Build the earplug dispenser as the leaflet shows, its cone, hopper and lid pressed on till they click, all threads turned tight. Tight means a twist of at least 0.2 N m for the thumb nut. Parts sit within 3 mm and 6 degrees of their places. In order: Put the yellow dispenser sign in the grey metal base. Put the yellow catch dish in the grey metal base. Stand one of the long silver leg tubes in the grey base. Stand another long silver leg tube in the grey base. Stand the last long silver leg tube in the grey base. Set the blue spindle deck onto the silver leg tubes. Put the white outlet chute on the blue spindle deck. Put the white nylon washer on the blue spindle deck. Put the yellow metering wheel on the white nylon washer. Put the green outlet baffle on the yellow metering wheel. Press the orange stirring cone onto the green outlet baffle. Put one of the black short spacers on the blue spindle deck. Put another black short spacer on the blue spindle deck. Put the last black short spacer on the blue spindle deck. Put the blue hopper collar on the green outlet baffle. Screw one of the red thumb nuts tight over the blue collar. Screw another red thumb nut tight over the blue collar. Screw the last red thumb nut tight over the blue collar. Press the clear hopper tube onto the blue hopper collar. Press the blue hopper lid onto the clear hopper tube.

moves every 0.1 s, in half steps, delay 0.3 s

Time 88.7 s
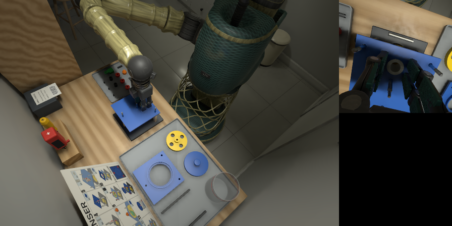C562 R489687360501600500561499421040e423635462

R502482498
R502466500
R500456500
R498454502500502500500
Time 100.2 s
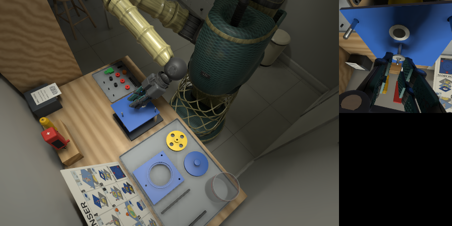C562 R481678355431567474531496405022e442603453

R498502498
R498502496
R500502496e496506494
R502502496
R502502500
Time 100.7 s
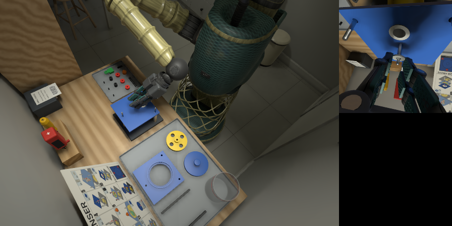C562 R481678355430567474531496405022e442603452

R502504504
R500504502
R496504498
hold
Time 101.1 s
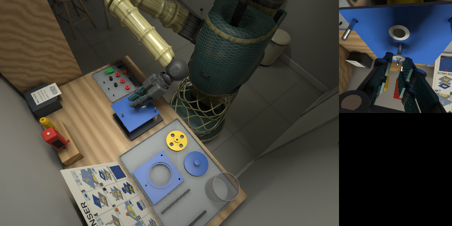C562 R481678355430567474531496405022e441603452

hold
R500500498
hold
R500500500
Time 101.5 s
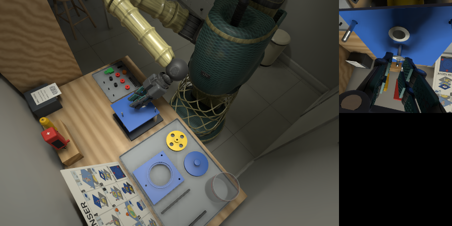C562 R481679355430567474531496405022e441603452

R502502500
R502502500500500502500
R502502500498500506500
R502502500497500508500
R502502500497500508500
R502504500497500510500
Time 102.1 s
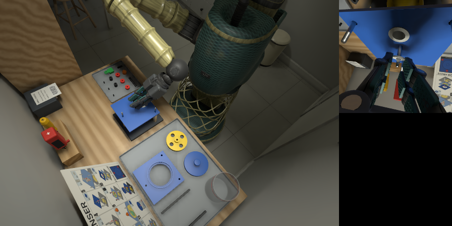C562 R481679355429566474531496405022e442603451

R502504500497500512500
R502502500497500508500
hold
R500500500
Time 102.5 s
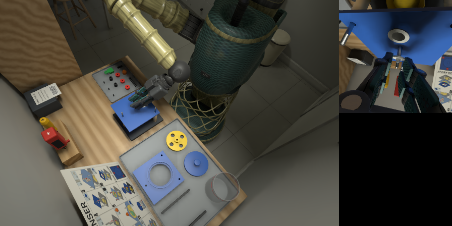C562 R482680356425560473531496405022e444601448

hold
hold
hold
R500504500
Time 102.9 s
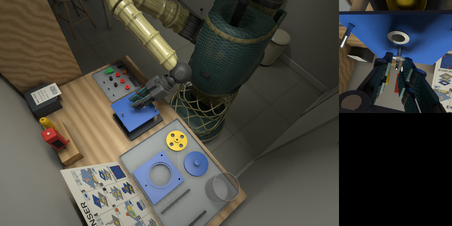C562 R482680355424558472531496405022e444601447

R500508500
R500512500
R500514500
R500512500
R500506500
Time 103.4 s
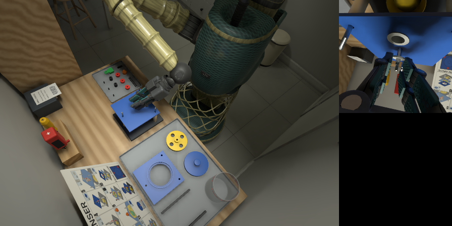C562 R482681355424558472531496405022e444602447

R500502500
hold
hold
R500500500500500500508
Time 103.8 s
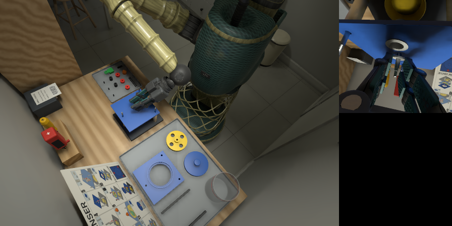C562 R482683356424558472531496405022e444602446

hold
hold
hold
hold
hold
